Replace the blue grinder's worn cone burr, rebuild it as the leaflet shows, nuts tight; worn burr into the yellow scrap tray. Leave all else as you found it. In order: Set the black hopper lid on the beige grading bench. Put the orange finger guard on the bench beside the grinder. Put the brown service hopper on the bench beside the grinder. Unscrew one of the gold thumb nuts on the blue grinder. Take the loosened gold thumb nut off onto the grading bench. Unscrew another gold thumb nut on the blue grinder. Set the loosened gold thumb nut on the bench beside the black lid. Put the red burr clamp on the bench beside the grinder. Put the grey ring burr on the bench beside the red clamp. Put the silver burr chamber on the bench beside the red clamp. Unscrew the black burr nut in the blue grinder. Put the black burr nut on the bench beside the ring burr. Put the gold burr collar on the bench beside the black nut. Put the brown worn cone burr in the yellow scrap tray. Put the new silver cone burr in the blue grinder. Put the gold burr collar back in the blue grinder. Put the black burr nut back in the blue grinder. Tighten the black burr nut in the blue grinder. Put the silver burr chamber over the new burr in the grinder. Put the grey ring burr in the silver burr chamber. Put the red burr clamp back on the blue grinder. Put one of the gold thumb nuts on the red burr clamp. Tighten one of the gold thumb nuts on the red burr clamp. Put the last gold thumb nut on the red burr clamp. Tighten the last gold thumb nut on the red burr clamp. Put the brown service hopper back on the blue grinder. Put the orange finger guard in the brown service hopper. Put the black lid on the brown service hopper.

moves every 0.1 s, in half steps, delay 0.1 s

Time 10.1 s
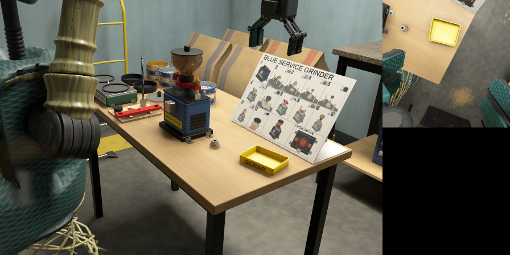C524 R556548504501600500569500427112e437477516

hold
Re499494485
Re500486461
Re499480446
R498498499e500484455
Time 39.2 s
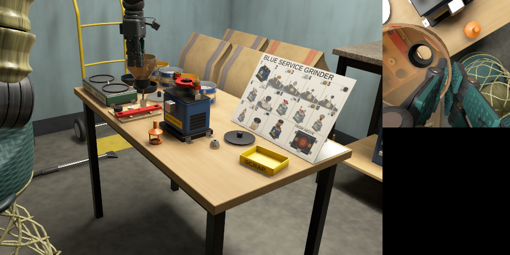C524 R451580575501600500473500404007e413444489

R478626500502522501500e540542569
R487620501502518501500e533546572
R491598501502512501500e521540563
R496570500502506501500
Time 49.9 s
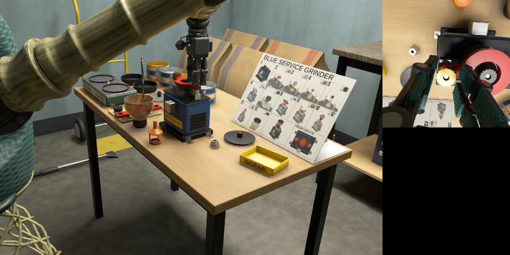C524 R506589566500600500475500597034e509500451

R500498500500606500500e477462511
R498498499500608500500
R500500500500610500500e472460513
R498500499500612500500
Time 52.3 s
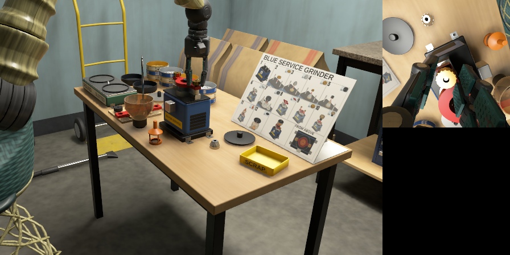C524 R506589567500600500403500523034e435457504

R500500500500542500500
hold
hold
hold
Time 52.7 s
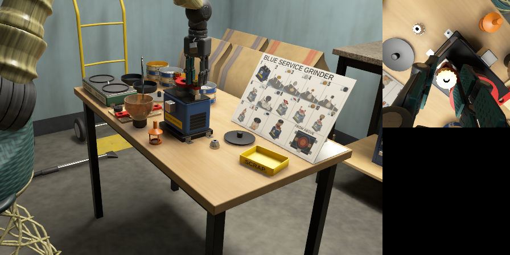C524 R506589566500600500412500548034e428458510

hold
hold
R498500499500470500486
R498498499500438500500
R501498498500412500500e562488442
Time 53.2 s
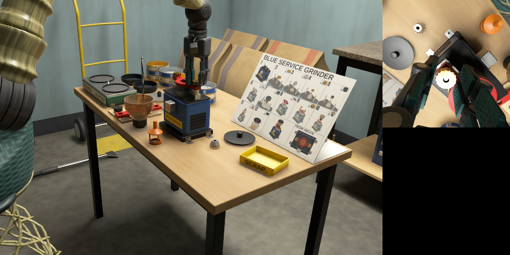C524 R506589567500600500408501540033e430458509

R498498499500392500500
R498498499501382503500
R500498500501380503500e588502426
R500498500501382503500
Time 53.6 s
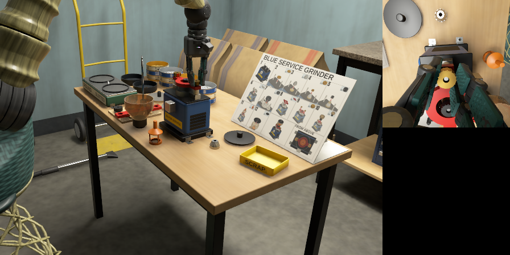C524 R506589566501600500406501466023e444456496

R500498500501382503500e589516429
R500496500501382503500
R500496500501384503500e587528434
R499496502499382502500
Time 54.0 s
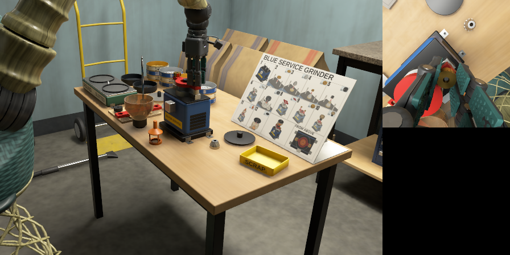C524 R506589566501600500468500405023e461458481

R499496502501382503500e583540439
R499496502501382503500
R500496500501382503500e576550445
R500496500502382501500
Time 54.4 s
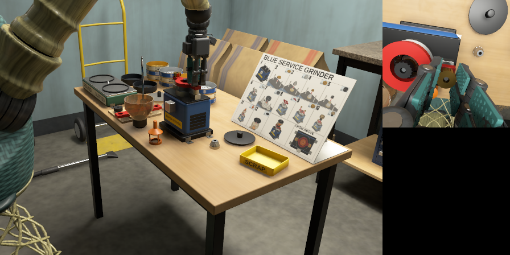C524 R506589566500600499553500416023e478466469

R500496500502382501500e566554454
R500496500501382503500
R500494500501382503500e556556465
R500494500499384502500
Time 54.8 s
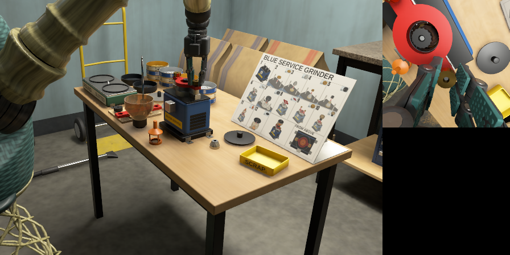C524 R506589566500600500599500488023e492477460

R500494500500386500500e546550475
R499494502500388500500
R500494500501388503500e536548479
R502494501501390503500
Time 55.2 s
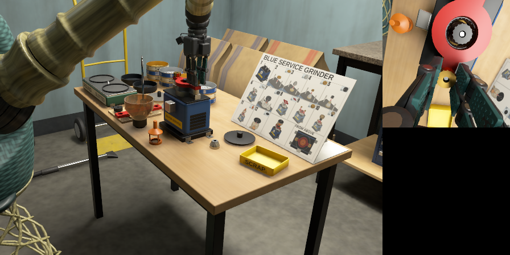C524 R506589566500600499573500568023e501488455

R502494501500392500500e529542485
R502494501500392500500
R502494501500392500500e524538488
R502494501500392500500
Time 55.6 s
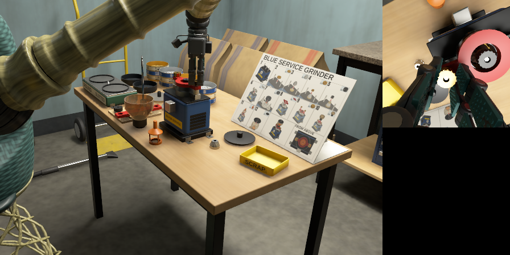C524 R506589566500600499500501600023e508498451

R502494501500392500500e519534490
R502494501500392500500
R502494501500394500500e516530491
R502494501500396500500
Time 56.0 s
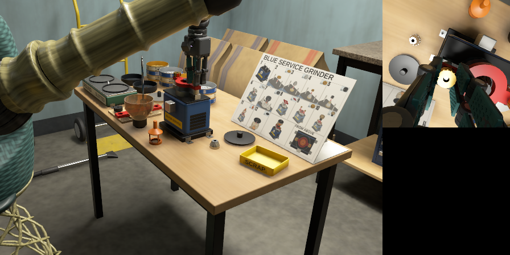C524 R505589566500600499427501569023e512505450

R502494501500408500500e513526494
R502494501500426500500
R502494501500458500500
R502494501500490500510
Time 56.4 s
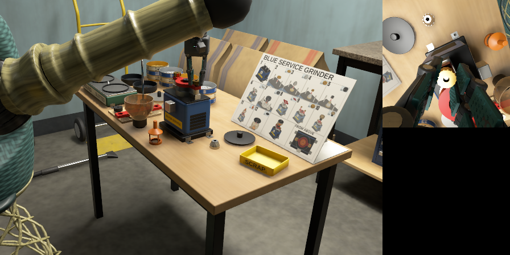C524 R505589566500600500400500507023e515511448

R502494501500528500500
R500496500500560500500e492484504
R495502502500584500500
R495502502500600500500e486472508
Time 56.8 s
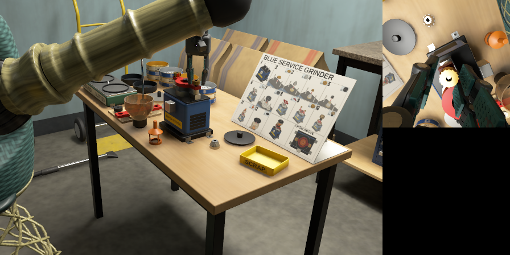C524 R506588566500600500403500523033e514510448

R497498501500606500500
R498500499500606500500e483468506
R498500499500608500500
R498500499498608499500e479466509
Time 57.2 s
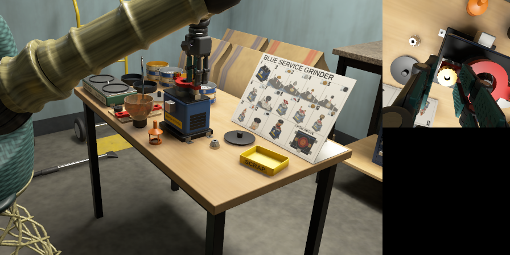C524 R506589566500600500447500585033e511503450

R497498501500608500500
R497498501500606500500e477462511
R500498500500606500500
R500498500500610500500e471458515
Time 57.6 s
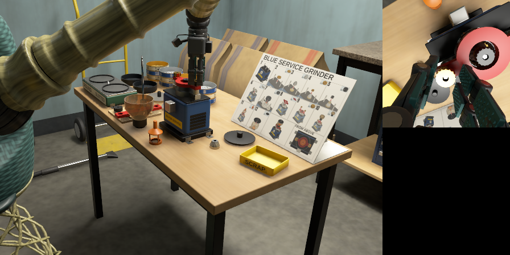C524 R506589566500600500525500597033e506495452

R498500499498612499500
R497500501499612497500e465456519
R499498502501612498500
R500498500500612500500
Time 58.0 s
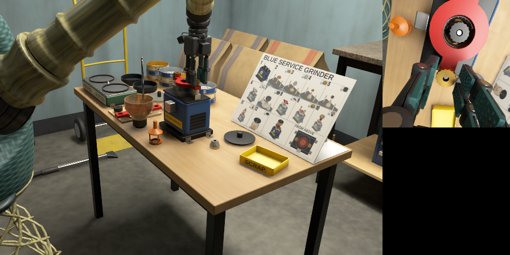C524 R506589566500600500589500546033e499486456

R498498499500612500500e454452525
R497500501500616500500
R500500500500616500500e444450535
R500498500500616500500
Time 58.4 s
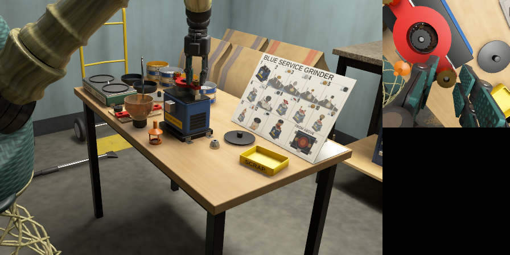C524 R506589566499600500593501463033e489475462

R498498499498618499500e434452544
R497500501498618499500
R499500502501618498500e427460552
R500498500501618498500
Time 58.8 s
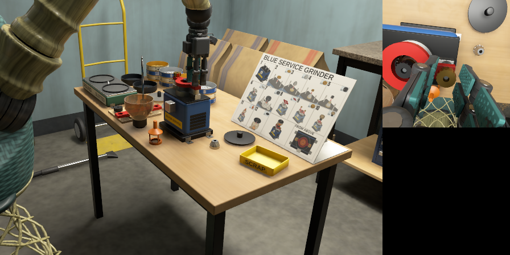C524 R506589566499600500530500405033e475465471

R499500497500618500500
R498500499498616499500e424474561
R499500502498616499500
R499500502500618500500
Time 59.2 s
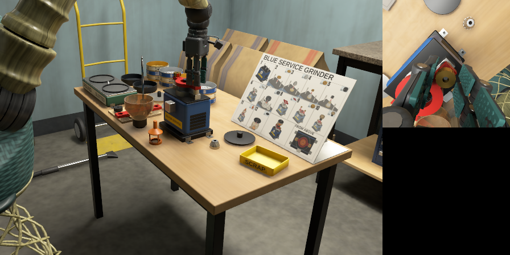C524 R506589566500600500445500417033e458458484

R498500499500618500500e420492566
R498500499498616499500e422500565
R500500500498614499500
R500500500499600497500e433508560
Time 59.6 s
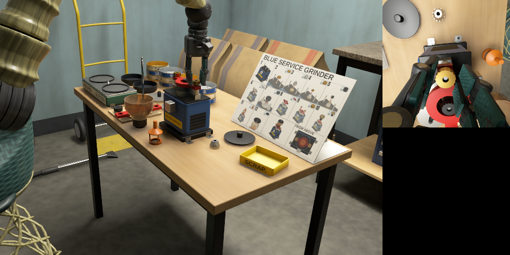C524 R506589566500600500400500491033e441456498

R500498500499578497500
R500500500500546500500
R500500500
hold
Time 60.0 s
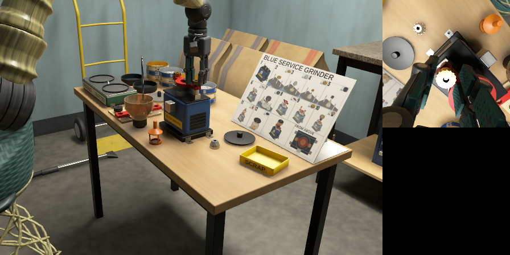C524 R506589567500600500412500548033e430458508

hold
hold
hold
R500500500500470500487
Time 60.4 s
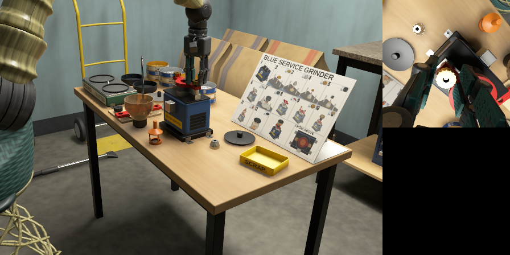C524 R506588566500600500412500548033e430457508

R498500499500438500500
R501500498500410500500e559490445
R498498499500392500500
R498498499501384503500
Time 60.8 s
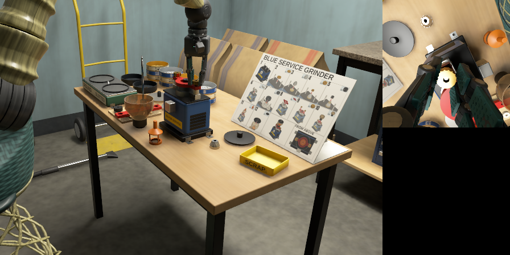C524 R506589566501600500400501509024e437456502

R500498500501380503500e588504426
R500498500501380503500
R500498500501382503500e589518427
R499498502501382503500
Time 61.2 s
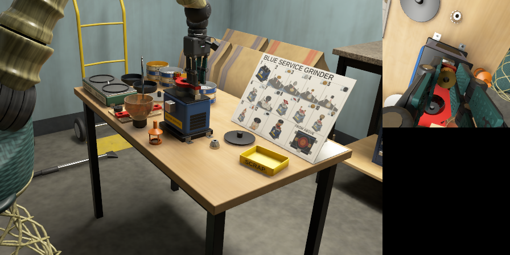C524 R506589566501600500430500428023e453457488

R499498502501382503500e587530432
R499496502501384503500
R500496500501382503500e583542439
R500496500501382503500
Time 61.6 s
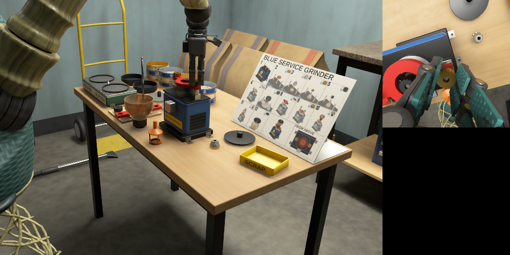C524 R506589566500600500511500401023e471462474

R500496500501382503500e573550448
R499496502500382500500e569552453
R500496500502382501500
R500496500501384503500
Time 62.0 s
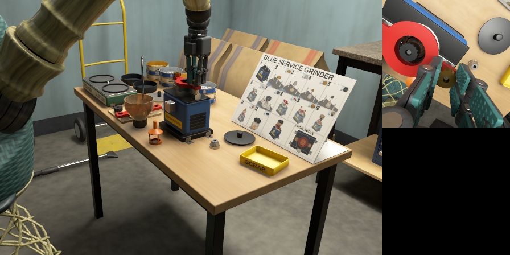C524 R506589566500600499585499447023e486473463

R500496500499386502500e552552468
R500496500500388500500
R500496500502388501500e541550475
R500496500502390501500
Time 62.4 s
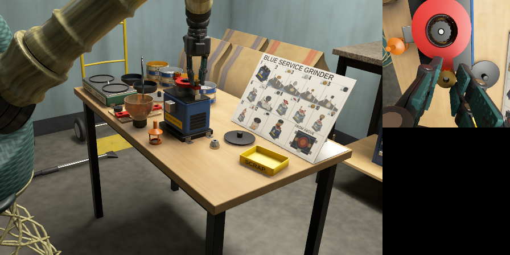C524 R506589566500600499595500530023e497484457

R502496501500392500500e535546481
R502496501500392500500
R502496501500394500500
R502496501500394500500e526540488
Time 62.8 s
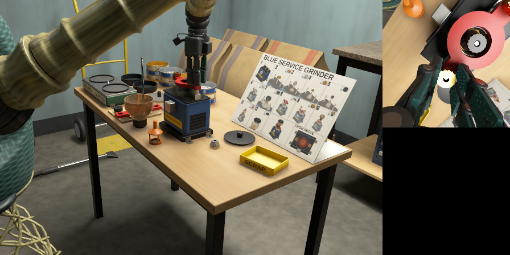C524 R505589566500600500543500590023e505494452

R502496501500392500500
R502496501500392500500e522538491
R502496501500392500500
R502496501500394500500e517532494
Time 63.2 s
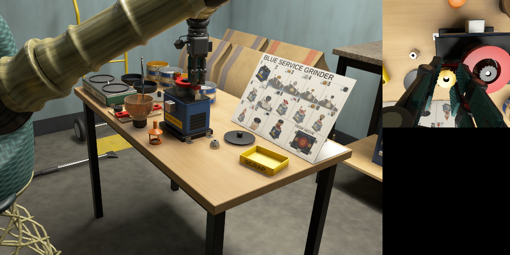C524 R506589566500600500464500593023e510502450

R502496501500394500500
R500498500500394500500e515532495
R500500500500404500500
R500502500500422500500
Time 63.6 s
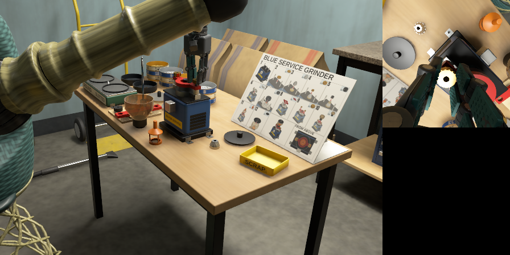C524 R506588566500600500408500539023e514509448

R500500500498452499500
R500496500498482499500
R500494500e502502501
R500492500501500498500
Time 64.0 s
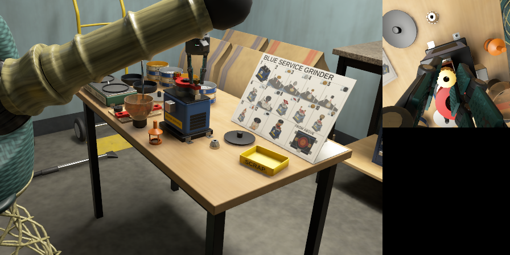C524 R506588566500600500400500501023e515511448

hold
hold
R500482500498506499500
R501468498498516499500
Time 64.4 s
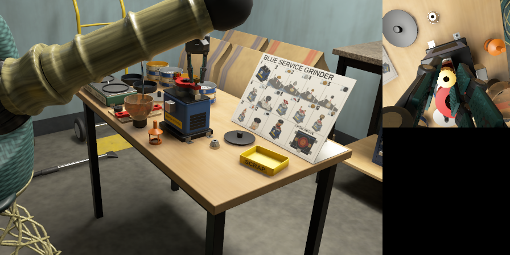C524 R506587566500600501400500500023e515512447

R496460492500542500500
R493464485500570500500e485468484
R495476468500588500500e487472472
R497494452500598500500e488476457
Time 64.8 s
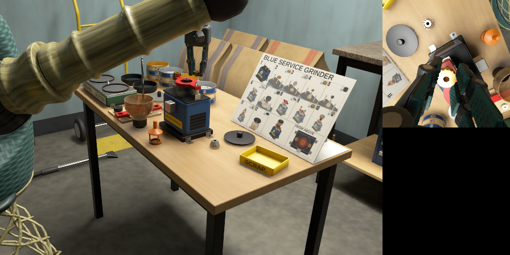C524 R506580564501600500405500530023e513506445

R499516435500600500500e489480445
R498534426500602500500e492488435
R497550418499600502500e494498430
R495562411499600502500e494504425
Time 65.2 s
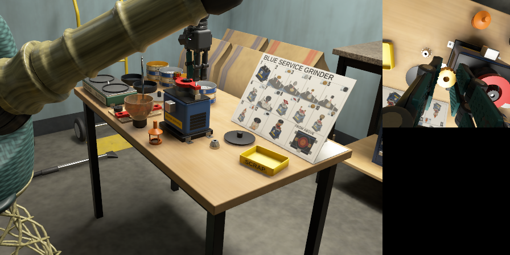C524 R505582551501600500451500587023e510502434

R497572407500598500500e496512426
R496578409500598500500e497518428
R497584411500596500500e497522433
R496588413498596499500e498526437
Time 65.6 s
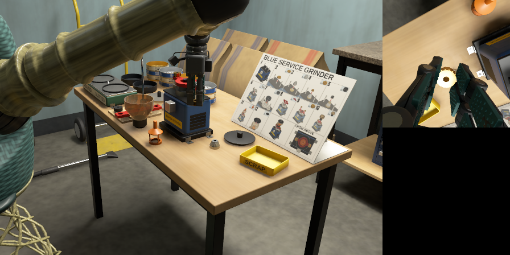C524 R504598532500600500524500597023e510505417

R497586418498598499500e498528442
R496584426500600500500
R495580438500600500500e488486481
R496572449500598500500e473432526
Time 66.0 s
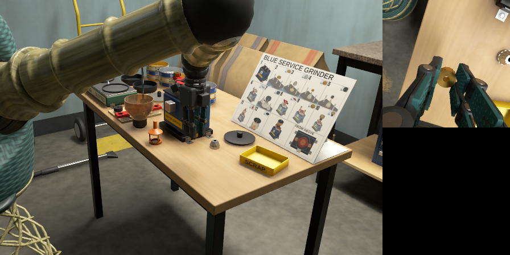C524 R504617514500600500583500556023e509511404

R496558464498590499500e471414553
R497546480498576499500e485446552
R499540491500554500500e499482538
R501536496500524500500e507504522
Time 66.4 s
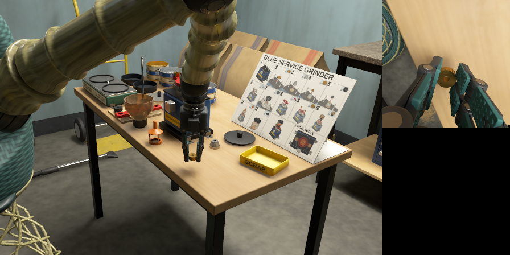C524 R503631505500600500600500493023e505498412

R501530498500506500500e509510516
R497524501
R497516501
hold
